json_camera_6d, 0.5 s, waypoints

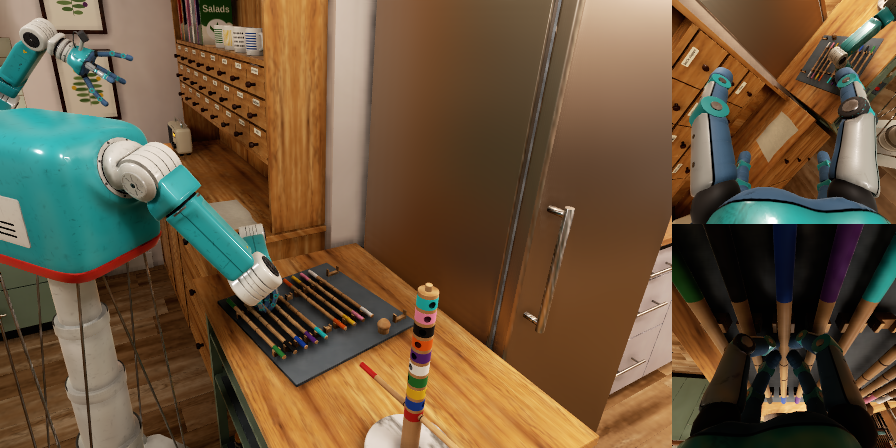R -207 242 1342, 14 97 21, 98 -10 -16, 13, tips 0 -13 122, 14 0 122, 0 13 123, -13 0 123. L -621 -407 1301, 82 47 33, 22 27 -94, 126, tips 0 73 123, 73 0 123, 0 -73 123, -73 0 123. Base. Camera 1628, 2 -91 -41
{"right": {"position": [-0.207, 0.242, 1.342], "rotation": [0.133, -0.230, 0.964, 0.982, -0.104, -0.160], "gripper": 0.013, "thumb": [0.000, -0.013, 0.122], "index": [0.014, 0.000, 0.122], "middle": [0.000, 0.013, 0.123], "ring": [-0.013, 0.000, 0.123]}, "left": {"position": [-0.621, -0.407, 1.301], "rotation": [0.531, -0.839, -0.116, 0.220, 0.269, -0.938], "gripper": 0.126, "thumb": [0.000, 0.073, 0.123], "index": [0.073, 0.000, 0.123], "middle": [0.000, -0.073, 0.123], "ring": [-0.073, 0.000, 0.123]}, "base": [0.000, 0.000, 0.000]}

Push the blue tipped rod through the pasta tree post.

{"right": {"position": [-0.204, 0.226, 1.332], "rotation": [0.125, -0.250, 0.960, 0.982, -0.106, -0.156], "gripper": 0.000, "thumb": [0.000, 0.003, 0.113], "index": [-0.011, 0.000, 0.107], "middle": [0.000, -0.012, 0.106], "ring": [0.011, 0.000, 0.106]}, "left": {"position": [-0.621, -0.407, 1.301], "rotation": [0.531, -0.839, -0.116, 0.220, 0.269, -0.938], "gripper": 0.126, "thumb": [0.000, 0.073, 0.123], "index": [0.073, 0.000, 0.123], "middle": [0.000, -0.073, 0.123], "ring": [-0.073, 0.000, 0.123]}, "base": [0.000, 0.000, 0.000]}
